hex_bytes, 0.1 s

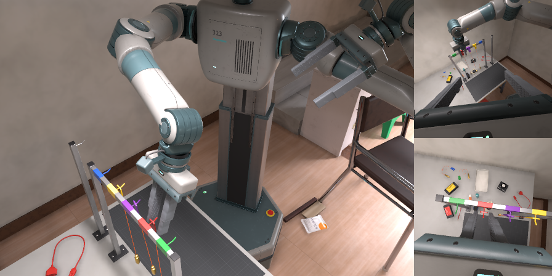R -118 686 493, -25 94 -22, -66 0 75, 32. L 243 461 731, -78 61 -14, -19 -1 98, 128. Base. Camera 1089, 0 65 76, 100 0 0

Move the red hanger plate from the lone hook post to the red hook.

800800800800800800C09800800800800800800000800800800
